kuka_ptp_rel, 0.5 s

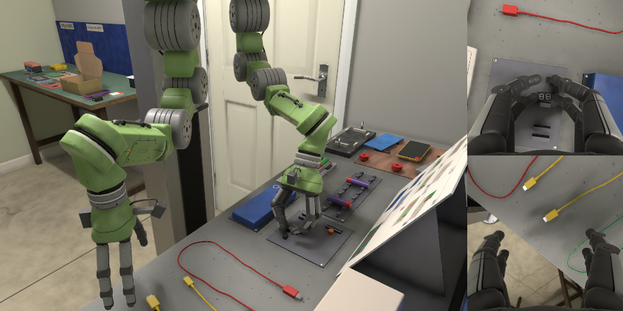R joints 71 -19 75 58 65 -151 47, 220 -570 82, 3 2 -100, 58 -82 0, 126, tips 18 -74 147, 18 74 147, -18 74 147, -18 -74 147. L joints -44 3 67 22 47 -91 65, 421 -251 28, -4 -44 -90, -100 7 0, 13, tips 18 16 145, 18 -14 144, -18 -20 146, -18 20 146. Torso joints 723. Base. Camera 638 -876 537, -46 77 -44, 87 50 -3

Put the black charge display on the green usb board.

R: PTP_REL {A1 0.00, A2 -0.09, A3 0.07, A4 0.04, A5 0.03, A6 -0.03, A7 0.02}
L: PTP_REL {A1 0.86, A2 -4.25, A3 7.97, A4 0.82, A5 2.88, A6 -6.78, A7 3.32}
L: GRIP(22.5)
L: SET_middle({middle_x 0.0, middle_y 1.1, middle_z 0.3})
L: SET_ring({ring_x 0.0, ring_y -1.1, ring_z 0.0})
